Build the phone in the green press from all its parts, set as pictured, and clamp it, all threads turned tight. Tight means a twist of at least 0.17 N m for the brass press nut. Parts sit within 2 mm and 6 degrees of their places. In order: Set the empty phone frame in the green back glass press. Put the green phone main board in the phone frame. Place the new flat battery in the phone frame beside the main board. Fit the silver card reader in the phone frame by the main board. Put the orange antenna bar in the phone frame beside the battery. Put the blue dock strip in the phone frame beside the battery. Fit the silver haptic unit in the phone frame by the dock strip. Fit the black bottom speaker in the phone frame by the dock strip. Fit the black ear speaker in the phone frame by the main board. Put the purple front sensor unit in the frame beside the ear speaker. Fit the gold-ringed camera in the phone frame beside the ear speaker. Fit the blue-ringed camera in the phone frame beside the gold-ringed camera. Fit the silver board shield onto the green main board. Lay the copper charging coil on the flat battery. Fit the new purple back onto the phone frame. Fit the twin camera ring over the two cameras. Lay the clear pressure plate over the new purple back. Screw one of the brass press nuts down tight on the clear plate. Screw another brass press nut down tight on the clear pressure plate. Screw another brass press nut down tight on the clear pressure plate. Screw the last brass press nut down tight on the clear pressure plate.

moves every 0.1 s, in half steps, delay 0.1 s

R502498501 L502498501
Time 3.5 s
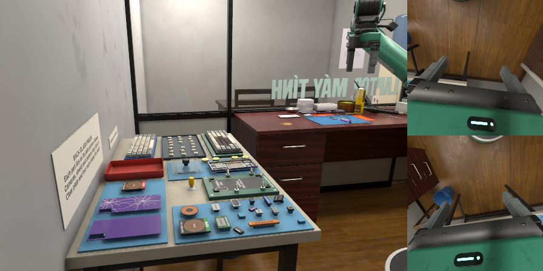C516 R640514508500600500512500401110e682475589 L642524392500600501512501401110e710485331

B502500500
B507500500
B515500500
B523501500
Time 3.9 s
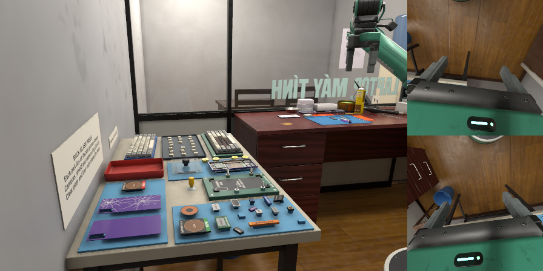C516 R638514508499600500512500401110e681475589 L640524392499600501512501401110e709485331

B530501501
B536501501
B542501501
B548501501
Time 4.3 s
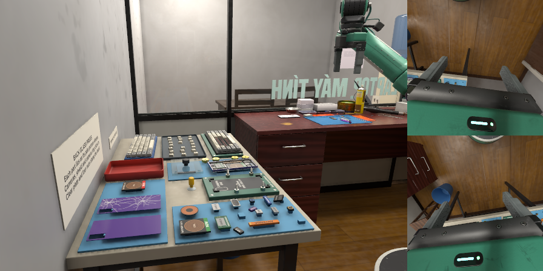C516 R624514506500600500512500401110e669476587 L627524390500600501512501401110e697485329

B553501501
B557501501
B561502501
B563502501
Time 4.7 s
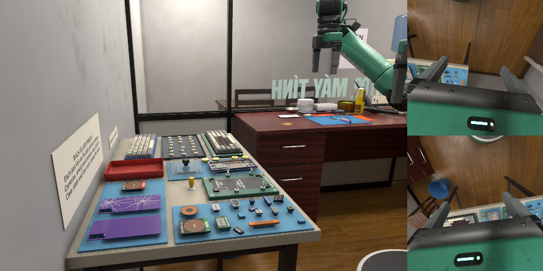C516 R602514502500600500513500401110e648475583 L604524387500600501512501401110e676485326

B564502501
B564501501
R504498501 B564501501
B563501501
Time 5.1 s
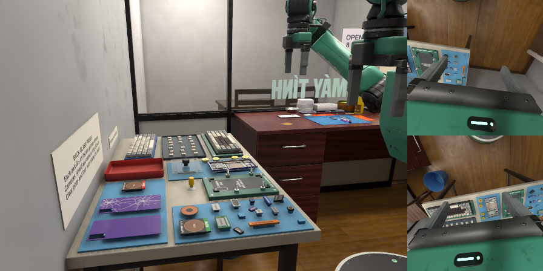C516 R575514498500600500513500401110e621475579 L578524382500600501513501401110e650485321

B560502501
B557502501
B553501501
B550501501
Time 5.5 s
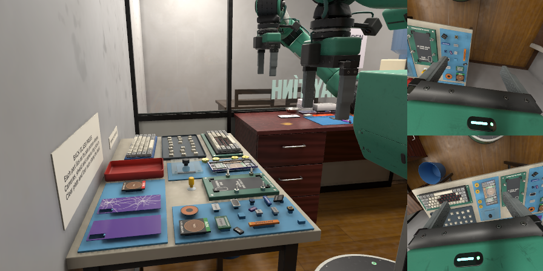C516 R550514493500600500513500401110e595475575 L553524378500600501513501401110e625485317

L502498501 B544501501
B538501501
B531501501
B524501500
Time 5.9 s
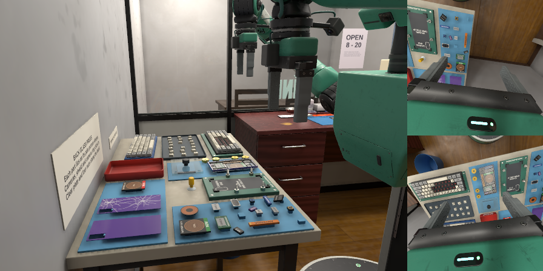C516 R532514490500600500514500401110e576475572 L536524375500600501513501401110e607485314

B516500500
B509500500
hold
hold
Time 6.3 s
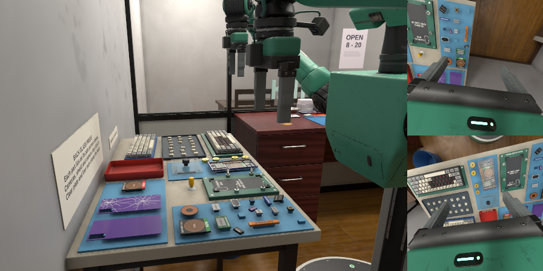C516 R526514489500600500514500401110e568475571 L530524374500600501513501401110e599485313

hold
hold
hold
R501510498 L498508507500512500500
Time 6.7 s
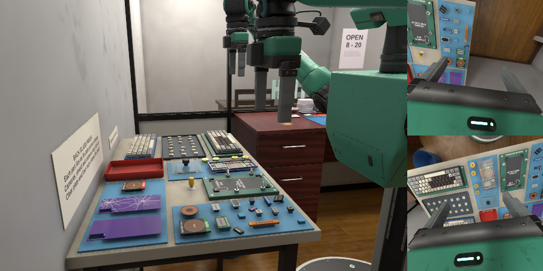C516 R526514489500600500514500401110e568475571 L530524374500600501513501401110e599485313

R503522495 L497518513500526500500
R499544490500498500500 L490536523500546500500
R498566484e478514494 L484554533500562500500e461520508
R496586478500496500500e473518491 L480568543500572500500e454524512
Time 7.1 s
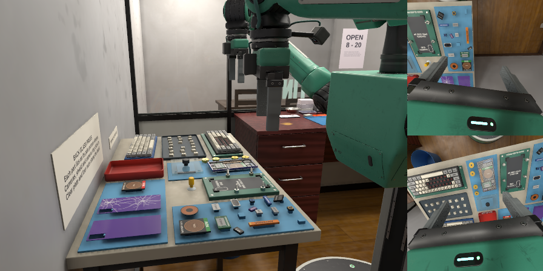C516 R526521487500600500514500401110e567477571 L528530377500600501489501401110e596487313

R496594476e468522488 L479572545500574500500e450528513
R498598476500496500500e463524485 L479572547500574500500e446532516
R498598476e462524481 L479572545500572500500e445532519
R497600474e459526478 L479574547501574502500e446534521
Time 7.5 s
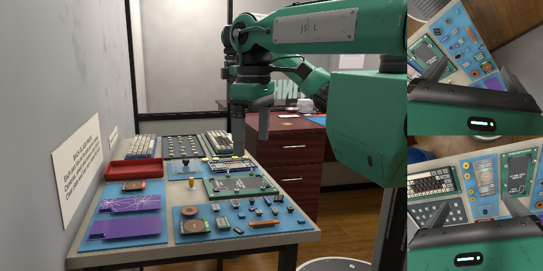C516 R525541482500600500517500401110e560481568 L524545387500600500440500420110e586492316

R497600474498498501500e458528474 L477574545501574502500e446536523
R497600474498496501500e457530470 L478568543500572500500e448536524
R497598474500496500500e456530468 L481560538500568500500e452536523
R496590476500496500500e458530468 L489544530500556500500e465528518
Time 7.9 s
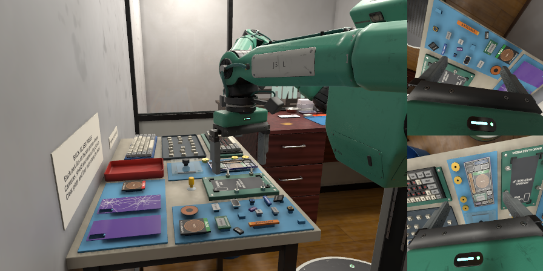C516 R523563477500600500519500402110e552486564 L519561396500600500408500462110e575499321

R497574480e466528472 L494528518500538500500e478518512
R501552487e476522480 L498510509
R502532491500498500500e484514486 L501502502501504502500
R501514496
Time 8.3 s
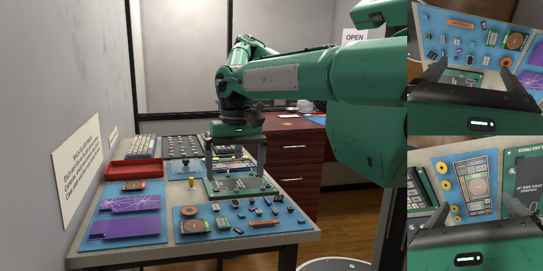C516 R522577473500600500520500402110e545492558 L517566399500600500401500484110e570503324

L504498499500500500500
hold
hold
hold
hold
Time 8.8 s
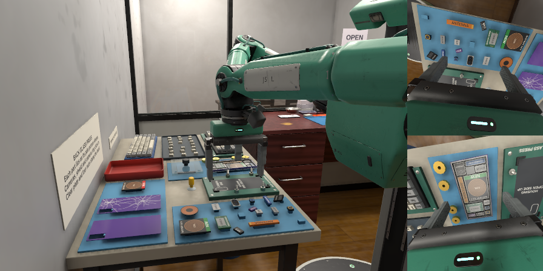C516 R522579473500600500521500402110e544492557 L517566399500600500401500484110e570503324

R502496501
L502496501
hold
hold
hold
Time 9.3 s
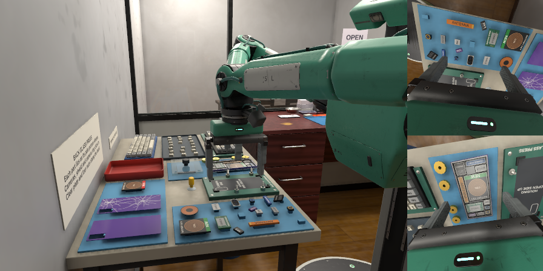C516 R522578473500600500521500402110e544492557 L517566399500600500401500484110e570503324

R504514499500500500476
R504532499
R502538499498500501500
R500534500499500502500
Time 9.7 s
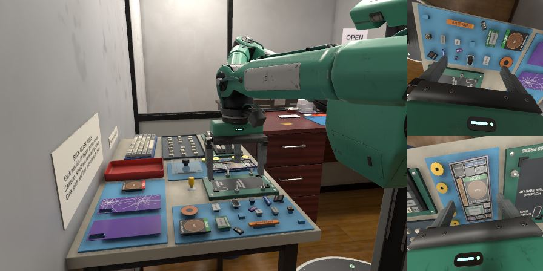C516 R522583472500600500521500402086e543494556 L517566399500600500401500484110e570503324

R502528501
R502522499
R502512499
hold
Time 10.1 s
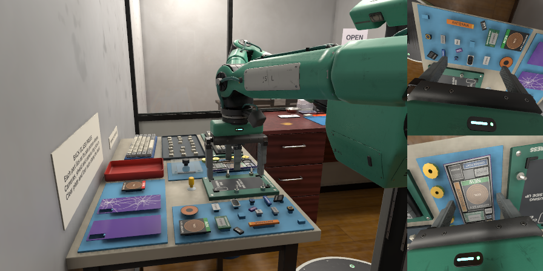C516 R522589472499600500521500402086e541497556 L517566399500600500401500484110e570503324

hold
R502498501500500500486
hold
R502498499
hold
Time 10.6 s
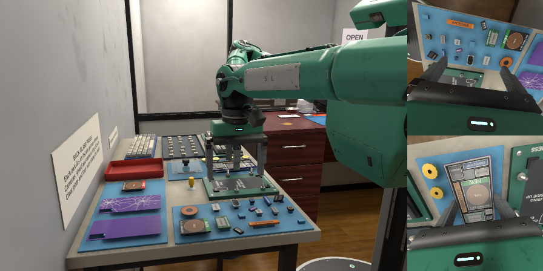C516 R522589473499600500521500402075e541497556 L517566399500600500401500484110e570503324

hold
R502498499498500501495
Re500498500
R501498502500500500500
hold
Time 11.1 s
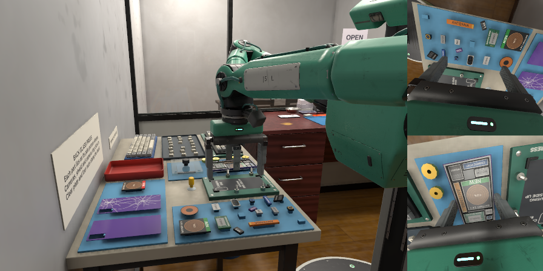C516 R522589472499600499521499402075e541497556 L517566399500600500401500484110e570503324

R502496499
R502484499
R502470499
R502458493
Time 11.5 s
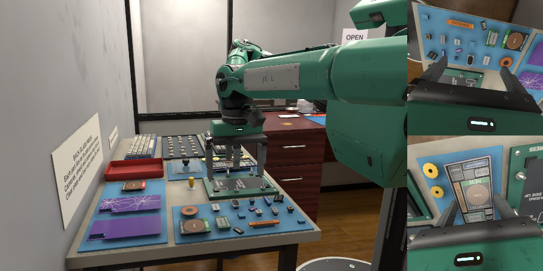C516 R522587472499600500521500402075e541496556 L517566399500600500401500484110e570503324

R504456484
R504468462501502502500e494478462
R507484440502504501500e482478434
R507496426502504501500
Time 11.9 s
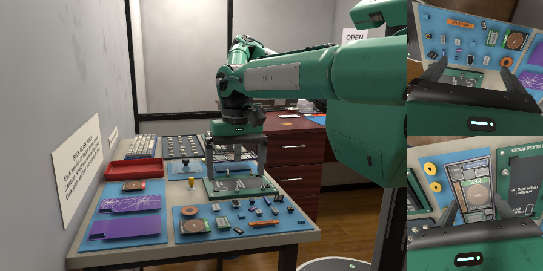C516 R523580467499600500520500402075e542492553 L517566400500600500401500484110e570503324

R507498419
R507498419501504502500
R509498419e481496414
R507500426501502502500e487496421
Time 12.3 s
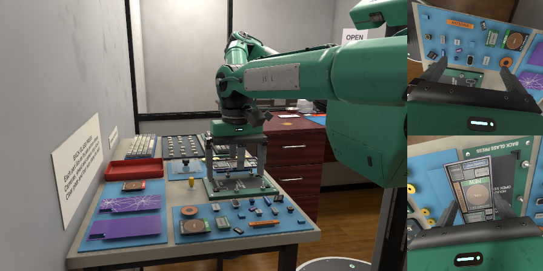C516 R523580450498600502517502401075e537490537 L517566399500600500401500484110e570503324

R506504438501502502500
R505514464
R502524485
R502528499
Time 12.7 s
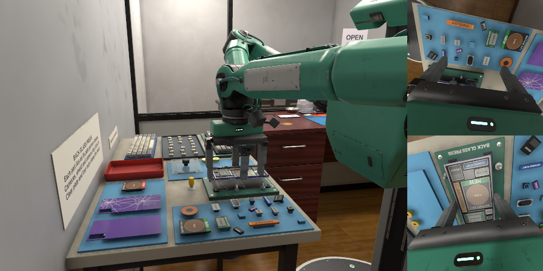C516 R524582439497600502516503401075e534490523 L517566399500600500401500484110e570503324

R501522504
R503512503
hold
hold
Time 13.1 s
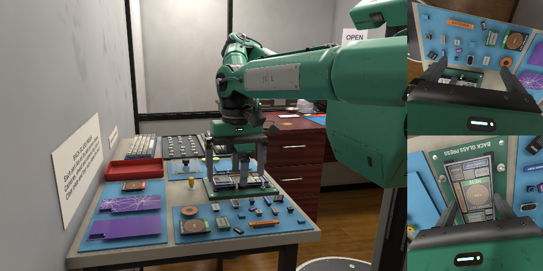C516 R524586439497600502516502401075e533493522 L517566399500600500401500484110e570503324

hold
R500502500
R500506500
R500506500
R500504500
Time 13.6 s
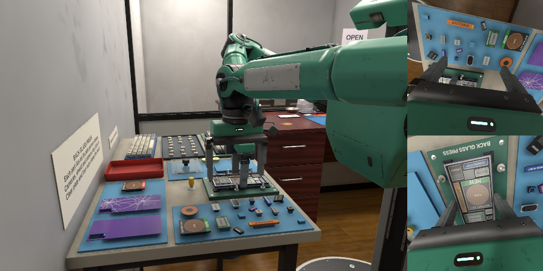C516 R524587438497600502516502401075e532493521 L517566399500600500401500484110e570503324

R502502499501502502500
R504500499
R504502499499500498500
R502504501497500497500
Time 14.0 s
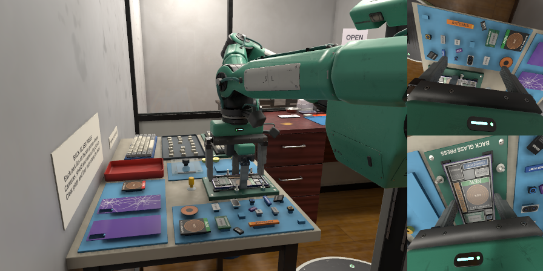C516 R524588438497600502515503401075e532493520 L517566399500600500401500484110e570503324

R501504502495500497500
R501502502
hold
R502500499500500500510
